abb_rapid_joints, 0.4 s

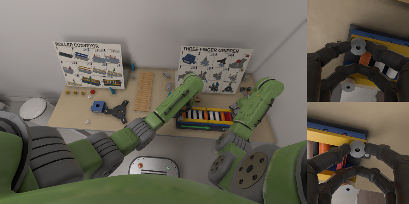R joints 35 9 27 71 129 136 169, 454 -461 79, 0 0 -100, 24 -97 0, 17, tips 19 -16 146, 18 16 146, -18 4 141, -18 -5 141. L joints -42 20 19 64 47 -130 -169, 451 -141 79, 0 0 -100, 20 -98 0, 17, tips 19 16 146, 18 -16 145, -18 -5 142, -18 5 142. Torso joints 754. Base. Camera 98 2 802, 47 4 -88, 8 -100 0
T_ROB_R: MoveAbsJ [35.2,8.8,26.8,71.4,128.8,136.3,169.4], vmax, fine, tool0;
T_ROB_R: g_MoveTo 16.6;
T_ROB_R: Set_thumb [18.6,-16.5,145.7];
T_ROB_R: Set_index [18.4,16.1,145.9];
T_ROB_R: Set_middle [-18.4,4.5,140.8];
T_ROB_R: Set_ring [-18.4,-5.5,141.4];
T_ROB_L: MoveAbsJ [-42.3,20.3,19.2,63.8,46.7,-129.5,-169.2], vmax, fine, tool0;
T_ROB_L: g_MoveTo 16.6;
T_ROB_L: Set_thumb [19.0,16.4,145.7];
T_ROB_L: Set_index [18.4,-16.2,145.4];
T_ROB_L: Set_middle [-18.4,-5.2,141.8];
T_ROB_L: Set_ring [-18.4,4.7,141.7];
Set_torso [753.9];
Set_base [0.0,0.0,0.0];

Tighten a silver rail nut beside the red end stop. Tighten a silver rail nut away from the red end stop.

T_ROB_R: MoveAbsJ [35.3,8.8,26.9,71.4,128.8,136.3,169.2], vmax, fine, tool0;
T_ROB_R: g_MoveTo 24.0;
T_ROB_R: Set_thumb [18.7,-20.8,146.4];
T_ROB_R: Set_index [18.4,19.8,146.4];
T_ROB_R: Set_middle [-18.4,8.7,141.8];
T_ROB_R: Set_ring [-18.4,-9.5,142.3];
T_ROB_L: MoveAbsJ [-42.3,20.4,19.3,63.7,46.7,-129.5,-168.8], vmax, fine, tool0;
T_ROB_L: g_MoveTo 24.4;
T_ROB_L: Set_thumb [18.9,20.9,146.3];
T_ROB_L: Set_index [18.4,-20.4,146.0];
T_ROB_L: Set_middle [-18.4,-9.4,142.6];
T_ROB_L: Set_ring [-18.4,8.8,142.6];
